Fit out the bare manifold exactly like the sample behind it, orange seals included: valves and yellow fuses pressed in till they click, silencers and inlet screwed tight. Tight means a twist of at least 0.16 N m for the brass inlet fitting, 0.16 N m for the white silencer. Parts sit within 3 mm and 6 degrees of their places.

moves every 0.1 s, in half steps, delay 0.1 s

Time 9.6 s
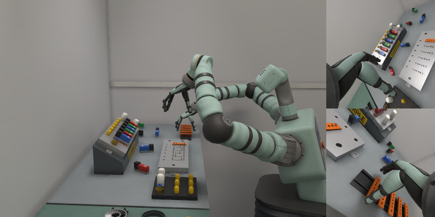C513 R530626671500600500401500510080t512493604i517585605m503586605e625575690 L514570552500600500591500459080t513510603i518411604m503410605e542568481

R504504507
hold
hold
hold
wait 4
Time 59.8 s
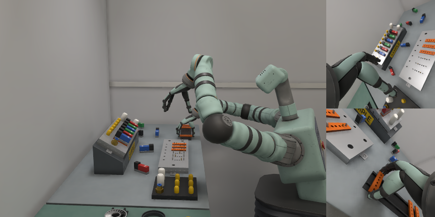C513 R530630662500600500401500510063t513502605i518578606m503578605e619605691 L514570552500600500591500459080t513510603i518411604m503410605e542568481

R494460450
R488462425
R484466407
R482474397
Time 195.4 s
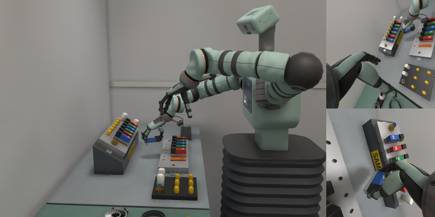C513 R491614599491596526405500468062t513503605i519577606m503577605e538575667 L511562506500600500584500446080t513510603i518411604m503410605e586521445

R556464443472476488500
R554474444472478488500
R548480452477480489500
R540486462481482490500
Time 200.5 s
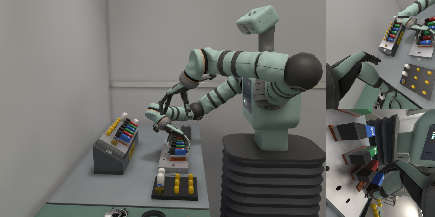C513 R515619572502578437600496498061t515503605i517576606m503576605e542594647 L510562506500600500584500446080t513510603i518411604m503410605e586521445

hold
R502496501
Rt501544489m501485498
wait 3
Rt500544489i500470496
hold
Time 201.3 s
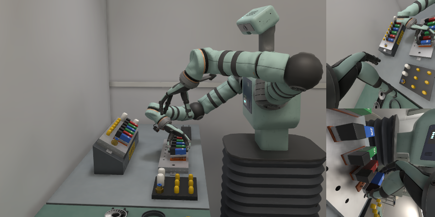C513 R515619572502578437600496498061t515503605i516576606m503576605e542594648 L511562506500600500584500446080t513510603i518411604m503410605e586521445

hold
R500502502498494500500
R501506504496490501500
R501506504496492501500t500544490
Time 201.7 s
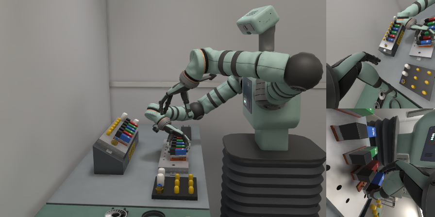C513 R515620573504577436600496501062t514503605i517576606m503577605e542594647 L511562506500600500584500446080t513510603i518411604m503410605e586521445

R503506503498494500500
R503506503
R502504501
hold
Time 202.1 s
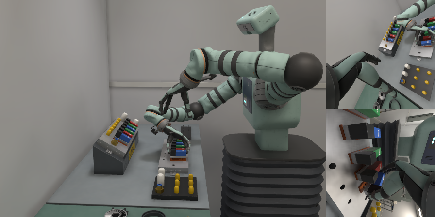C513 R515621573506576435600497505062t509503604i517576606m503578605e541594646 L511562506500600500584500446080t513510603i518411604m503410605e586521445

R500502500t506544490m501483498
hold
Rt508543490
R502500501
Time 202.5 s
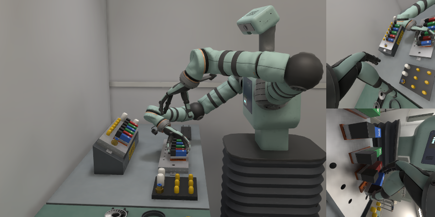C513 R515621573506576435600497505062t508503604i517576606m503578606e541594646 L511562506500600500584500446080t513510603i518411604m503410605e585521445

R502494501
R500490502t509544490
R502486501
R502486501498500500500
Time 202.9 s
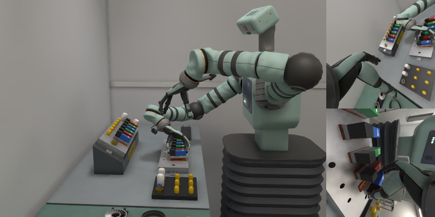C513 R515620573506576436600497505062t512503605i517576606m503577606e541593646 L510562506500600500584500446080t513510603i518411604m503410605e585521445

R502490501
hold
hold
hold
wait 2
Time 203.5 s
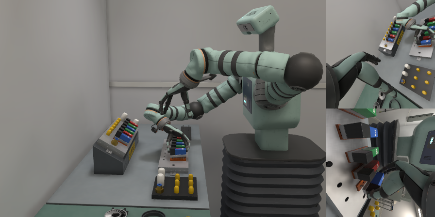C513 R515619573506576435600497505062t514502605i517576606m503577606e541593647 L510562506500600500584500446080t513510603i518411604m503410605e586521445

hold
hold
Rt501545490m501485498
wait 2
R502502501501498496500
R504506499503496493500
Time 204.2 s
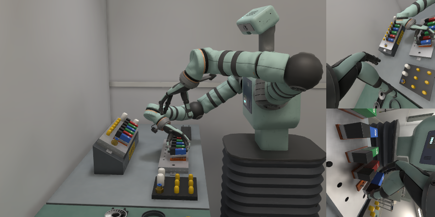C513 R515619573506576435600497505062t513503605i517576606m503577606e541593647 L510562506500600500584500446080t513510603i518411604m503410605e586521445

R504506499503496495500
R502506501
R502508501
R502508501
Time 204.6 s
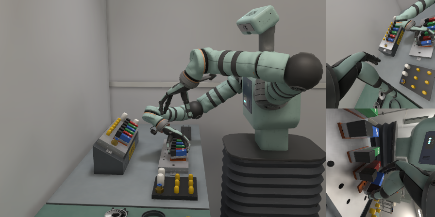C513 R515621572510577436599493508062t511503605i517576606m503577606e540592645 L510562506500600500584500446080t513510603i518411604m503410605e586521445

hold
Rt508544490i500471496m501483498
hold
hold
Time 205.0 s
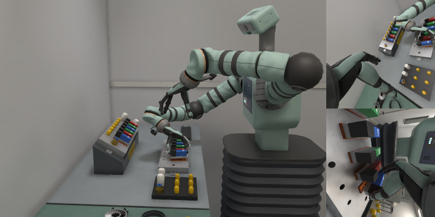C513 R515621572510576436600493507062t509503604i518576606m503578606e540592645 L511562506500600500584500446080t513510603i518411604m503410605e585521445

R500496502t509544490i499471496
R503488503499504502500
R505488505496512507500
R506490507492516510500
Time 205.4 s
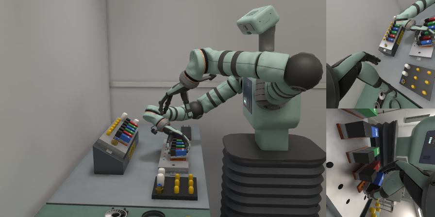C513 R515620573505576435600496503062t514502605i518576606m504576606e541594647 L510562506500600500584500446080t513510603i518411604m503410605e585521445

R506494507494512508500
hold
hold
hold
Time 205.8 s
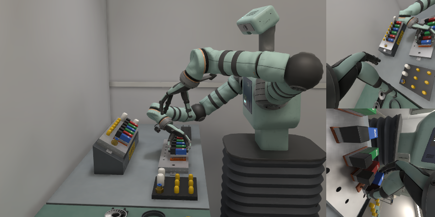C513 R516619573499574433600499498062t515502605i518576606m504576606e544596649 L511562506500600500584500446080t513510603i518411604m503410605e586521445

hold
hold
hold
hold
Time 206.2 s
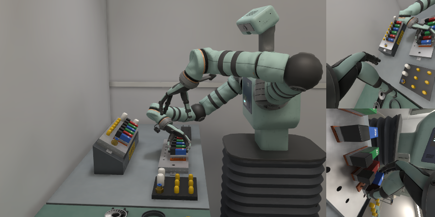C513 R515619573499574433600499498062t515502605i518576606m504576606e544596649 L510562506500600500584500446080t513510603i518411604m503410605e586521445

hold
hold
Rt502545489m500485497
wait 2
R502502501500502502500
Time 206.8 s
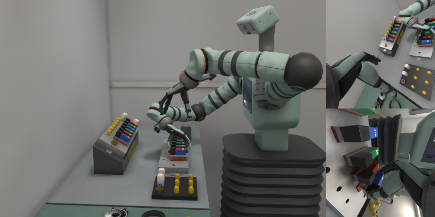C513 R515619573499574433600499498061t515502605i518576606m503576605e544596649 L510562506500600500584500446080t513510603i518411604m503410605e586521445

R502506501500504502500
R502506501e509512494
R502506501t501545489
hold
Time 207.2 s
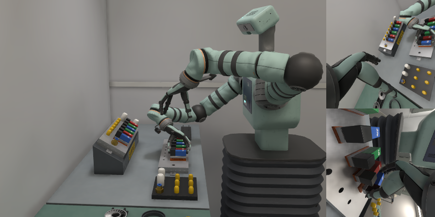C513 R515621573498574433600500496061t515502605i518576606m503576605e546598648 L511562506500600500584500446080t513510603i518411604m503410605e586521445

hold
hold
R502498501
R502500501t500534495i499478498m501488499
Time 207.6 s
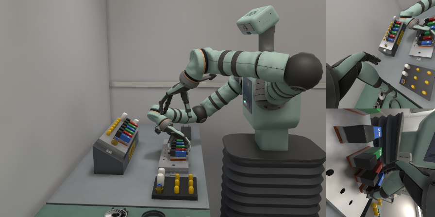C513 R515622573497574433600500496061t514502605i518576606m503577605e546598648 L510562506500600500584500446080t513510603i518411604m503410605e586521445

Rt500512500i500492500m500496500
Rt500499500i500501500m500501500
Rt500499500i500501500m500501500
Rt500499500i500502500m500502500
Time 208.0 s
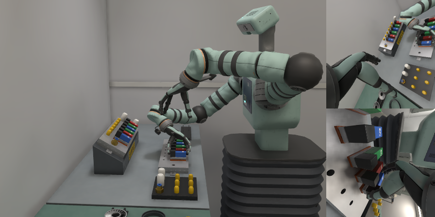C513 R515622573498574433600500496066t514500604i518578605m503578605e546599648 L510562506500600500584500446080t513510603i518411604m503410605e586521445

R502496501t500499500i500502500m500502500
Rt500494500i500506500m500505500
Rt499493500i500508500m500507500
R502496501500498502500t499496500i500505500m500504500
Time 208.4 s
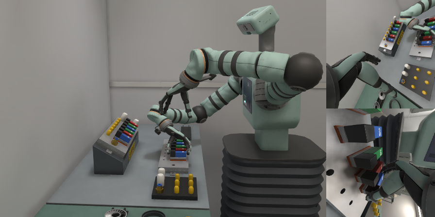C513 R516622573498574433600500496077t514494605i518584605m503583606e546599648 L511562506500600500584500446080t513510603i518411604m503410605e586521445

R502496500511500502500i499500500
R501496498522502499500
R500496498531502499500i500499500
R501494498534500498500
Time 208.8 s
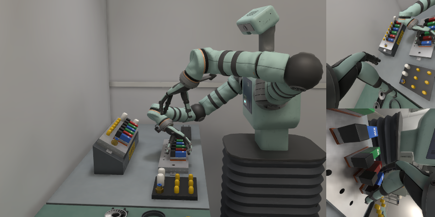C513 R515622573497583445600501496079t513493604i517584605m503584606e542594647 L511562506500600500584500446080t513510603i518411604m503410605e586521445

R501494496534500498500
R501496496534502498500
R501496496536502498500
R501496496536502498500
